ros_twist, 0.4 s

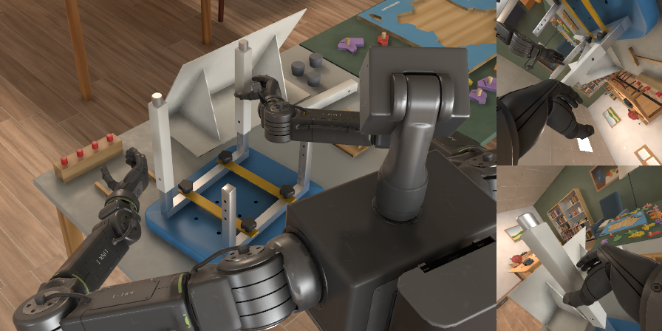R 743 -133 246, 88 34 -32, 38 -92 5, 53, tips 12 7 105, 17 72 106, 3 72 105, -11 73 103, -23 75 91. L 626 230 239, 99 14 3, -15 99 5, 43, tips 12 -11 105, 17 -67 105, 3 -67 105, -10 -67 102, -24 -69 92. Base. Camera -461 513 1203, 66 -36 -66, -47 -88 1

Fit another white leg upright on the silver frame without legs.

right_twist: {linear: {x: -0.146, y: 0.017, z: 0.013}, angular: {x: -0.17, y: 0.10, z: 0.26}}
right_gripper: {position: 0.059}
right_thumb: {thumb_x: 0.000, thumb_y: 0.000, thumb_z: 0.000}
right_index: {index_x: 0.000, index_y: 0.000, index_z: 0.000}
right_middle: {middle_x: 0.000, middle_y: 0.000, middle_z: 0.000}
right_ring: {ring_x: 0.000, ring_y: 0.000, ring_z: 0.000}
right_little: {little_x: 0.000, little_y: 0.000, little_z: 0.000}
left_twist: {linear: {x: -0.001, y: 0.000, z: 0.001}, angular: {x: 0.00, y: 0.00, z: 0.00}}
left_gripper: {position: 0.043}
left_thumb: {thumb_x: 0.000, thumb_y: 0.000, thumb_z: 0.000}
left_index: {index_x: 0.000, index_y: 0.000, index_z: 0.000}
left_middle: {middle_x: 0.000, middle_y: 0.000, middle_z: 0.000}
left_ring: {ring_x: 0.000, ring_y: 0.000, ring_z: 0.000}
left_little: {little_x: 0.000, little_y: 0.000, little_z: 0.000}
cmd_vel: {linear: {x: 0.000, y: 0.000}, angular: {z: 0.000}}
